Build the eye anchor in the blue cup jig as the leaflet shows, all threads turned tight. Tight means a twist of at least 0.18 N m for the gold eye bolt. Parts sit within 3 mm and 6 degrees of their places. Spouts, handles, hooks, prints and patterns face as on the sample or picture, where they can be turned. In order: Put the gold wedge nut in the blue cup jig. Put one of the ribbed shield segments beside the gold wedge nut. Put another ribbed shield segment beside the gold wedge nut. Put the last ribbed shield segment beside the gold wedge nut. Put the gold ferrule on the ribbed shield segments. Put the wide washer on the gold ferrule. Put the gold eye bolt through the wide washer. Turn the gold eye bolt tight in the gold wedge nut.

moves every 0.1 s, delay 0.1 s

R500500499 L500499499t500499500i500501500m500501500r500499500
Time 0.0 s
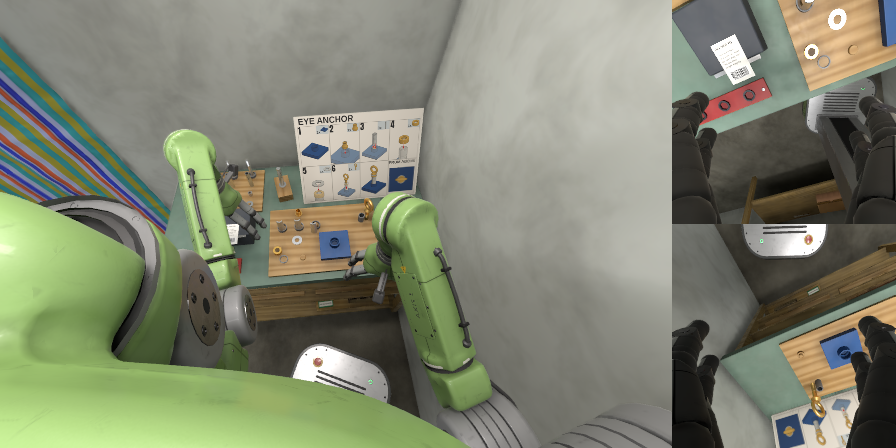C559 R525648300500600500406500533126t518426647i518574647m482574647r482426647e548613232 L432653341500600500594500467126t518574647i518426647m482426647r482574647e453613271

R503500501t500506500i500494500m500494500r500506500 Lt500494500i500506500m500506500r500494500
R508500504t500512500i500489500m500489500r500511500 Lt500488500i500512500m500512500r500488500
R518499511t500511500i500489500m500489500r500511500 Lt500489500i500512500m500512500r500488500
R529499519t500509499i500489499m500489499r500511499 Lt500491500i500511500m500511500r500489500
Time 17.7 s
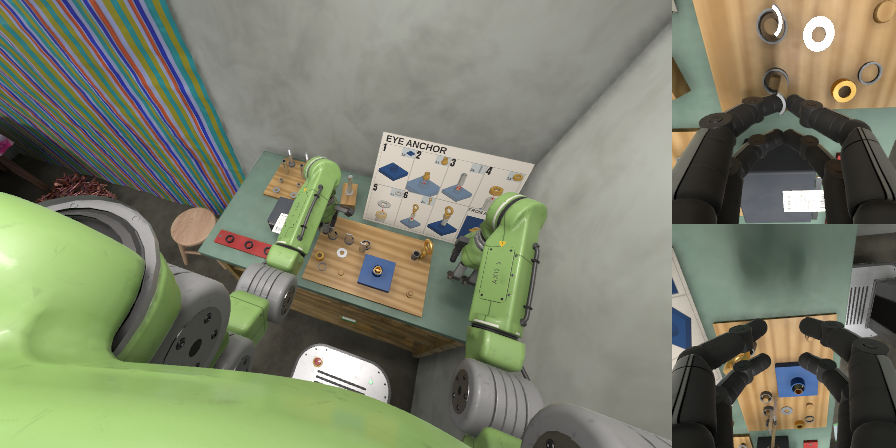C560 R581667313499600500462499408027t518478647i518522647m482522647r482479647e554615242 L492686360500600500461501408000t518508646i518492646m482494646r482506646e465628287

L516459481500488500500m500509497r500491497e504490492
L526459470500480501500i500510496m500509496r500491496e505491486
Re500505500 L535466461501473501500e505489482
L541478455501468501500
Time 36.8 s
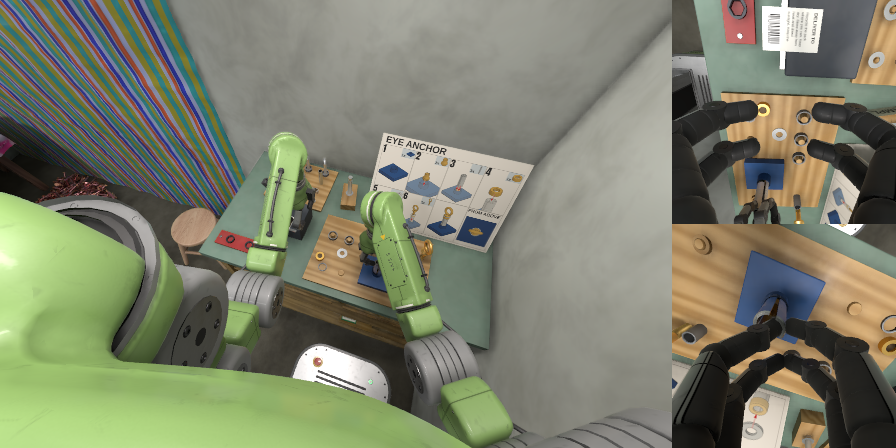C560 R529684329507600499400507495000t518493647i518508646m482506646r482494646e543629255 L474668356500600500531500595041t518529630i518472630m482472631r482529630e460628284

R502503500
R502504499
R501504499
R500505499
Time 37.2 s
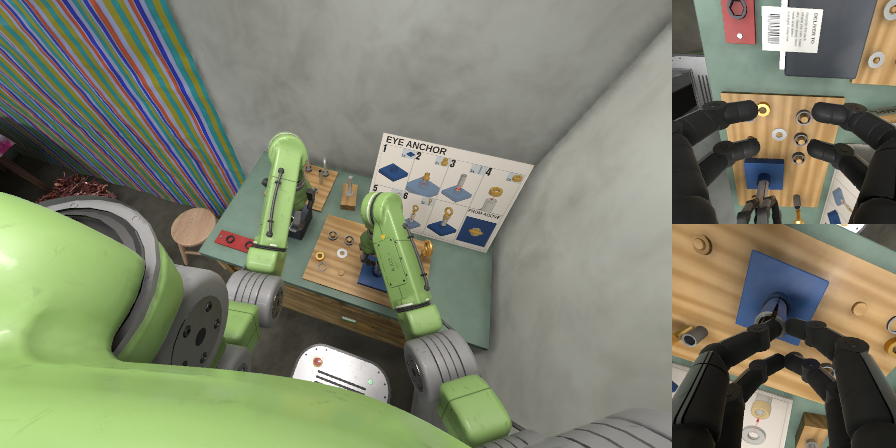C560 R529685329507600499400507495000t518493647i518508646m482506646r482494646e543629255 L474668356500600500531500595041t518529630i518472630m482472631r482529630e460628284

R500503499
R500502499
hold
hold
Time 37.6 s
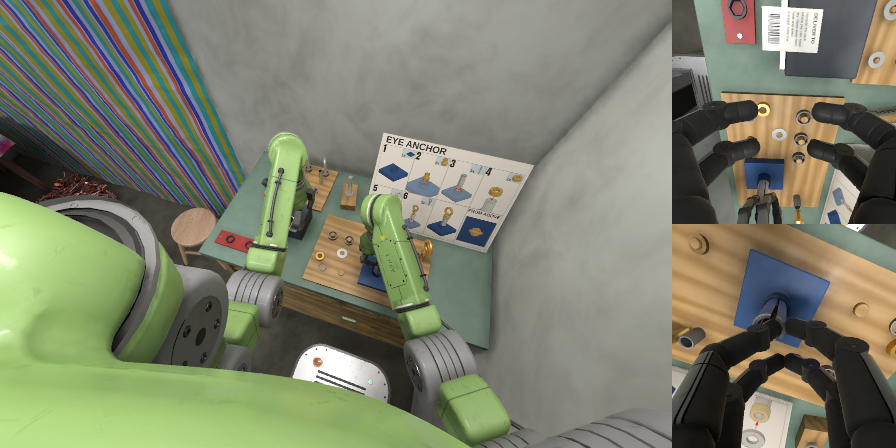C560 R529687329507600499400507495000t518493647i518508646m482506646r482494646e543629255 L474668356500600500531500595041t518529630i518472630m482472631r482529630e460628284

hold
R500500498501499500500t500504499i500495499m500496499r500504499
Rt500501500i500499500m500499500r500501500 L501498498
Rt500499500i500501500m500501500r500499500 L503492496500497500500
R501498499500501500500t500498500i500502500m500502500r500498500 L506484494500491500500
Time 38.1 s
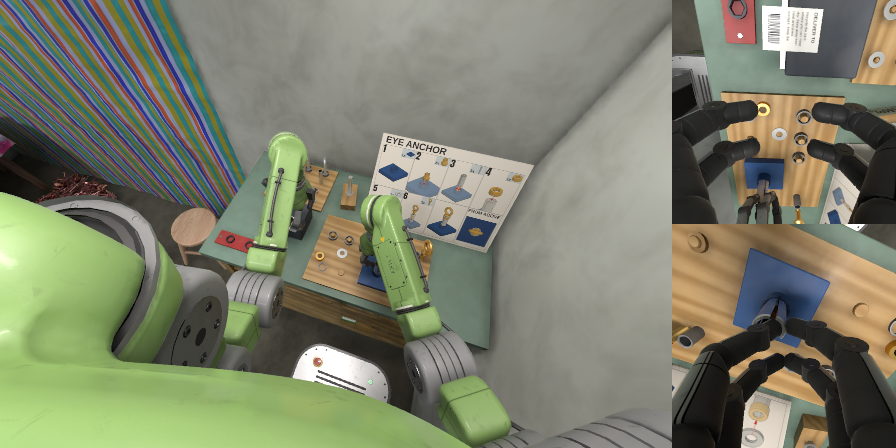C560 R529687329507600500400507495001t518492647i518509647m482507646r482493646e543630254 L474667356500600500530500595041t518529630i518472630m482472631r482529630e461628283

R501493499t500497499i500502499m500502499r500498499 L513477491500475500500
R503487499500500500500t500497500i500503500m500503500r500497500 L520475487500459500500
R511483496500496500500t500497500m500503500r500497500 L521480485500449500500
R522482493499491501500i500502500m500503501r500497501 L519490486500445500500
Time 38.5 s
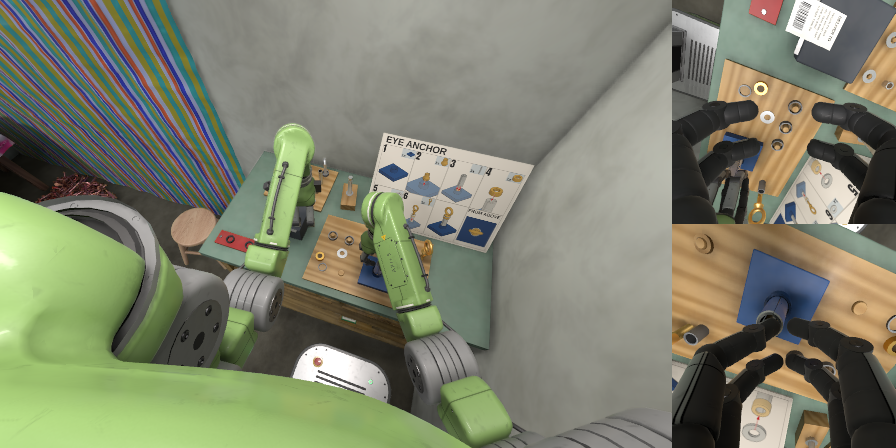C560 R531682329507600500400507493007t518489647i518512647m482510646r482490646e543628254 L481658351500600501480499598041t518529630i518472630m482472631r482529630e462619280

R533483489498479501500m500503501r500497501 L515501488500443500500
R541484488498467501500t500499500 L511510490500443500500
R542487486498458501500 L506517492500443500500
R539488486498454501500m500501500r500499500 L502521494500443499500
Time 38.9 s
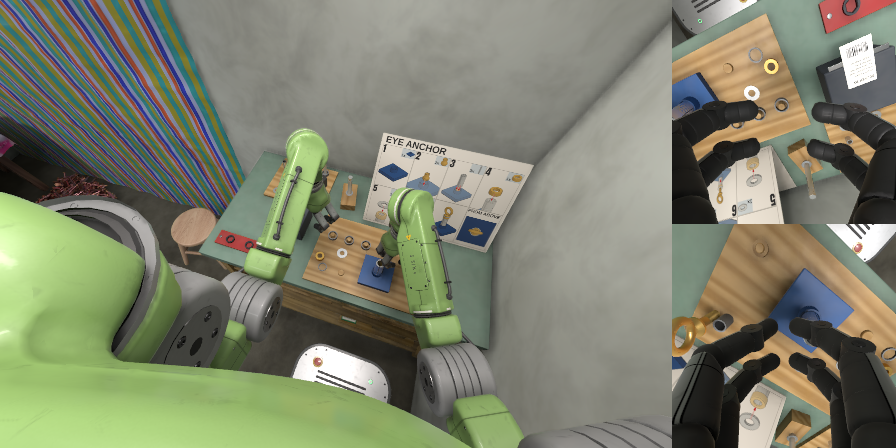C560 R546676324505600500411504454009t518487647i518513647m482512647r482488647e548625248 L485661348499600500416499554041t518529630i518472630m482472631r482529630e461615276

R536490485498453501500 L499523495500443499500
R535490484498453501500 L497526494500443500500
R539490483498452501500 L495529493500443500500
R543490482499453501500 L495532493501445500500
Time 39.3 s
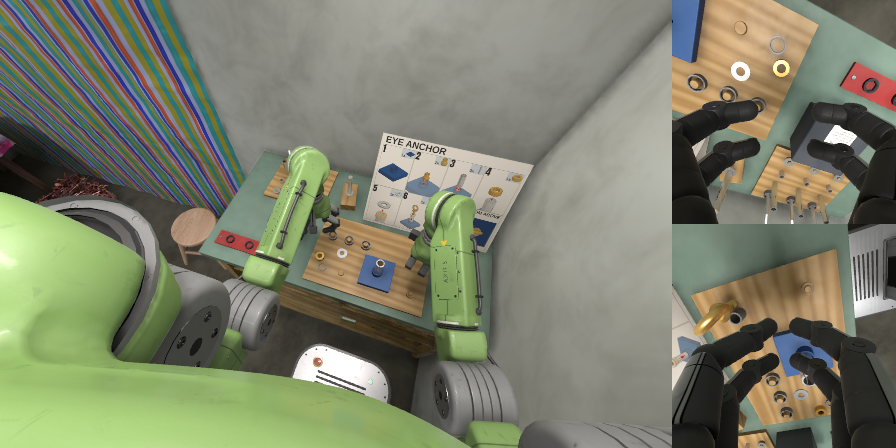C560 R561672318502600500459501409009t518487647i518513647m482513647r482487647e551621242 L484672346499600499403499475041t518529630i518472630m482472631r482529630e460616273

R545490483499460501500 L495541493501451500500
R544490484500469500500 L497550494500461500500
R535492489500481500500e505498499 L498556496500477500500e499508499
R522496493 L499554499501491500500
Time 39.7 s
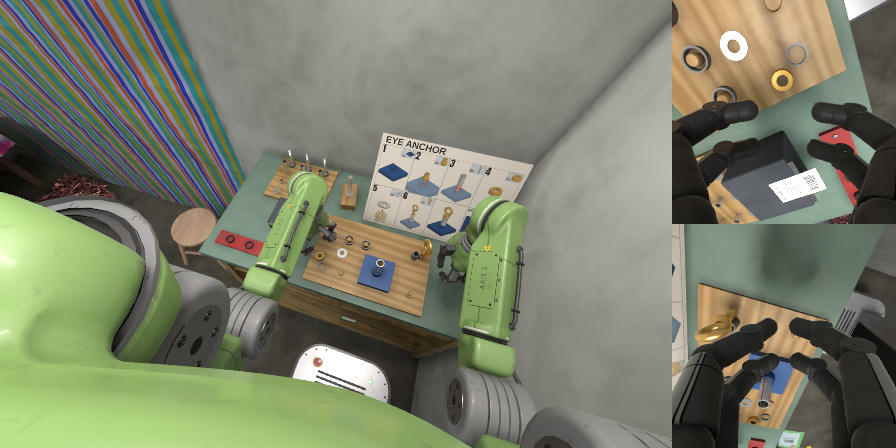C559 R578668312500600501503501400009t518487647i518513647m482513647r482487647e553617240 L483691344500600499431499428041t518529630i518472630m482472631r482529630e460620272

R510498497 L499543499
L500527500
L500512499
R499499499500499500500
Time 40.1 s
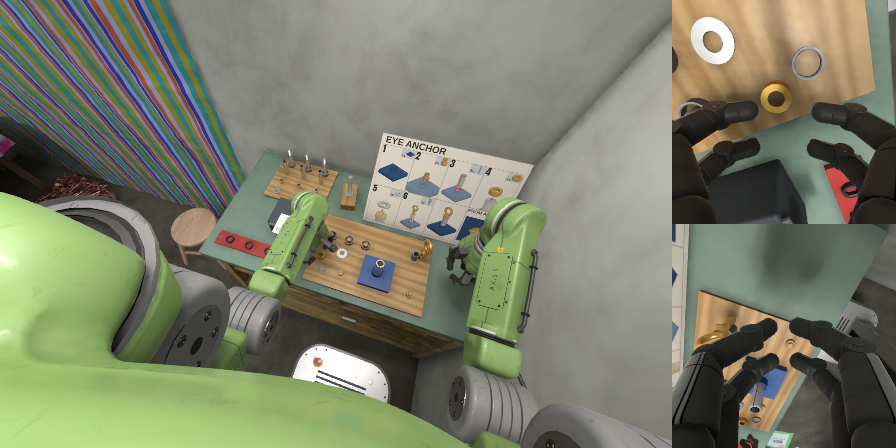C560 R581668311500600500504500400009t518487647i518513647m482513647r482487647e554618239 L483704344499600499432499427041t518529630i518472630m482472631r482529630e460623273

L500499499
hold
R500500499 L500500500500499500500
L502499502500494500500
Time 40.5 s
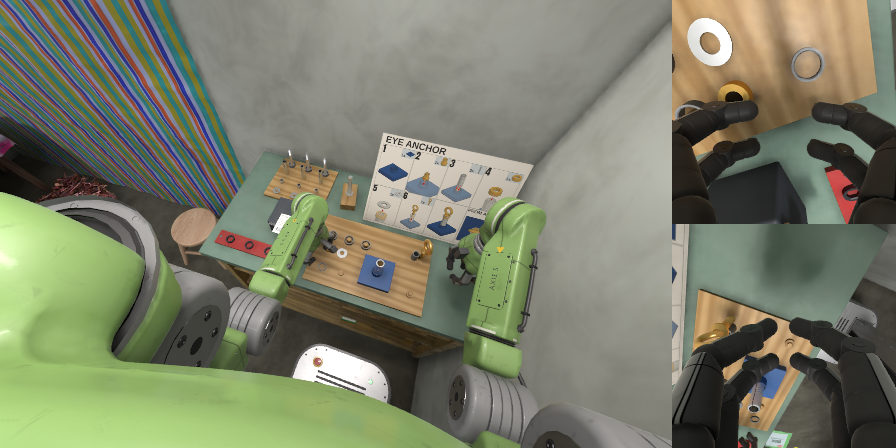C559 R581668311500600500505500400009t518487647i518513647m482513647r482487647e554618240 L483705344500600500432499427041t518529630i518472630m482472631r482529630e460623273

L503499504500486500500
L504499503501472500500
L505500501501459500500
L506500500501450500500
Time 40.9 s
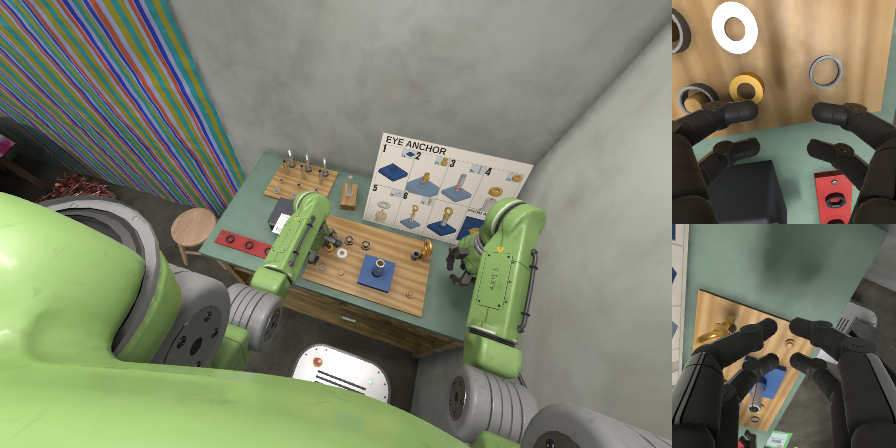C560 R581668311500600500505500400009t518487647i518513647m482513647r482487647e554618240 L485705345500600500463500407041t518529630i518472630m482472631r482529630e461622274

L506500500500448500500
L507499500500449500500
L509499501501452499500
L509500502501463500500
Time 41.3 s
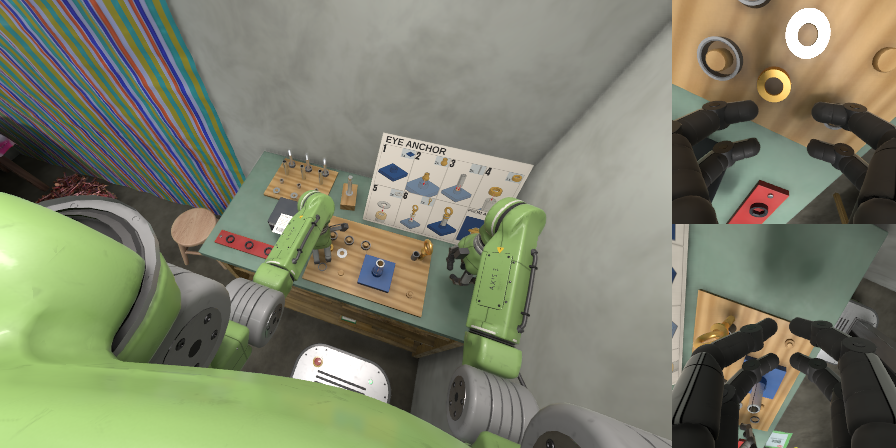C559 R581668311500600500505500400009t518487647i518513647m482513647r482487647e554618240 L487705346499600500525500403041t518529630i518472630m482472631r482529630e462620276

L508500503500477500500
L505499503500489500500
hold
hold
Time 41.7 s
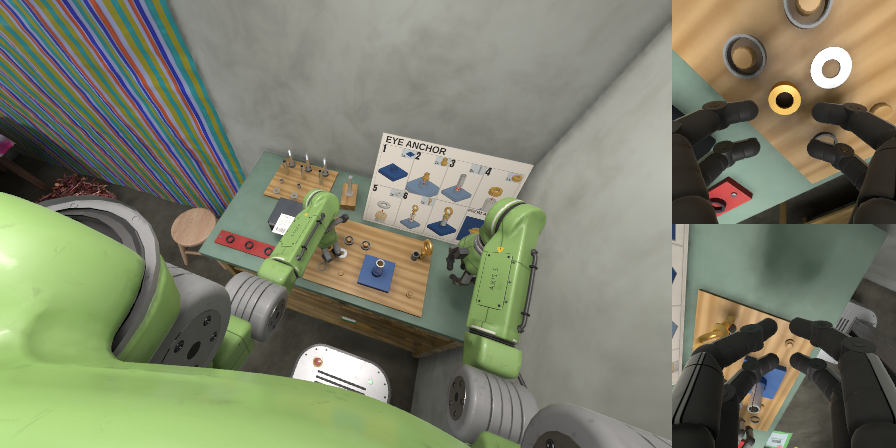C560 R581668311500600500505500400009t518487647i518513647m482513647r482487647e554618240 L490705347499600500553500415041t518529630i518472630m482472631r482529630e463619278

hold
hold
hold
L499499499
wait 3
L499503499
L500506499
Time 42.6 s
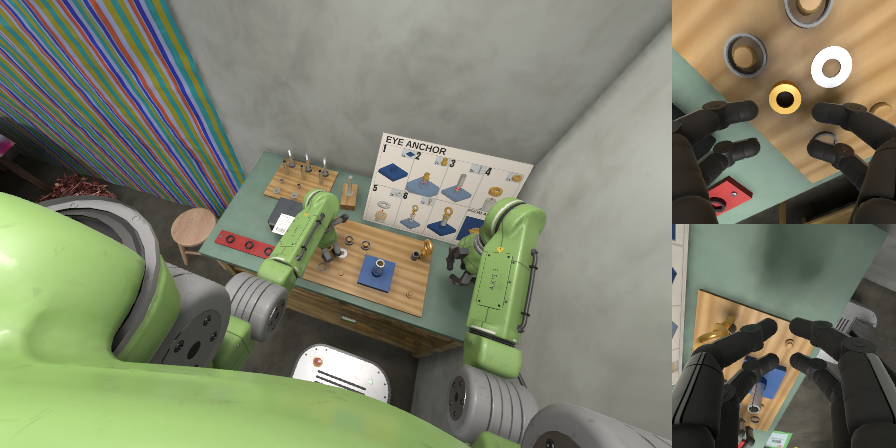C560 R581668311500600500505500400009t518487647i518513647m482513647r482487647e554618240 L490705347500600500553500415041t518529630i518472630m482472631r482529630e463619278

L500511499500499499500
L500515499
L499514499
L499509499
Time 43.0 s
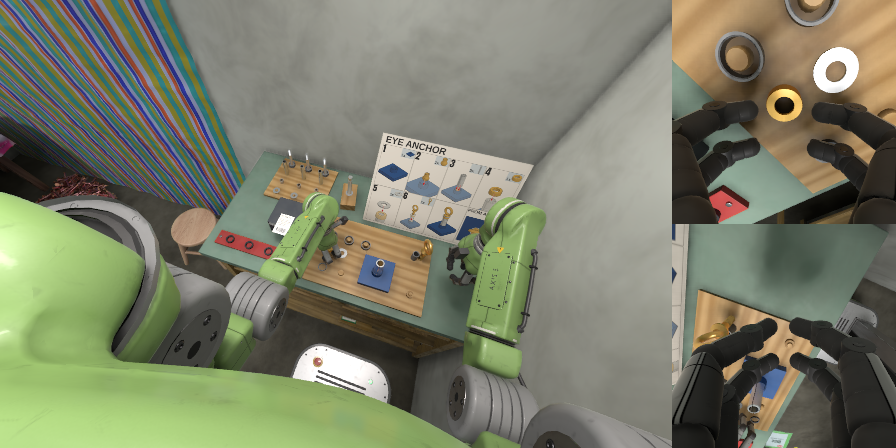C560 R581668311500600500505500400009t518487647i518513647m482513647r482487647e554618240 L490709347500600500553500415041t518529630i518472630m482472631r482529630e463621279

hold
L500501499
hold
Lr500499501
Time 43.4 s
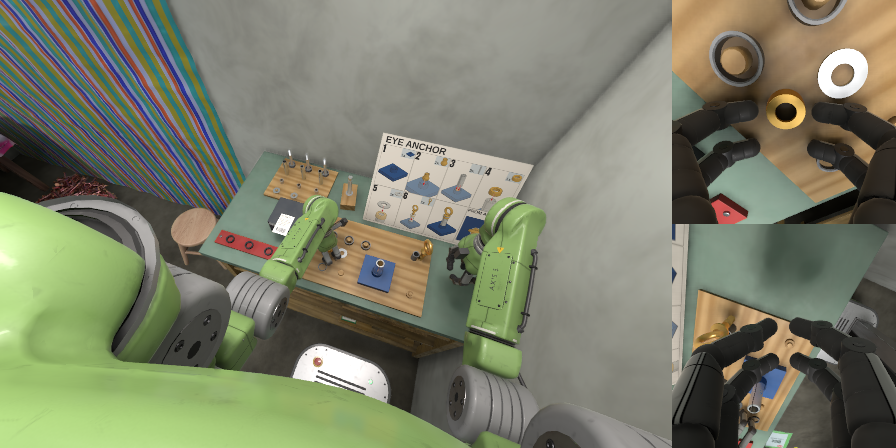C559 R581668311500600500505500400009t518487647i518513647m482513647r482487647e554618240 L490711347500600500553500415041t518529630i518472630m482472630r482529630e463621280

Lt500496501i500502501m500502501r500498501
Lt500491500i500508500m500508500r500492500
Lt500488500i500512500m500512500r500488500
Lt500490500i500511500m500511500r500488500
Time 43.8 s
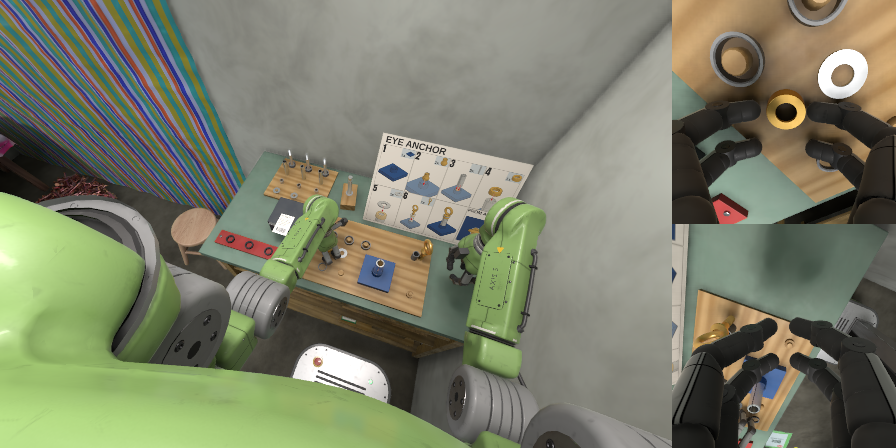C559 R581668311500600500505500400009t518487647i518513647m482513647r482487647e554618240 L490711347500600500553500415028t518521631i518478630m482477630r482523630e463621280

Lt500503499i500501499m500501499r500499499
Lt500502498i500503497m500500498r500501498
L500501498
L501494498t500496499i500506499m500504499r500497499
